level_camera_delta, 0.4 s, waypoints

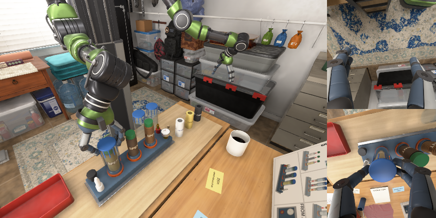R -180 364 308, 1 100 1, 75 -1 67, 47, tips 0 -31 144, 12 33 146, -12 33 146. L 388 413 940, 0 100 0, -55 0 84, 126, tips 0 75 145, 12 -74 147, -12 -74 147. Base. Camera 1383, 0 59 81, 100 1 0

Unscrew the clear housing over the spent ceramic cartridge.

R501499500499393500485t500523493i500479495m500479495 L501500500 B500500500
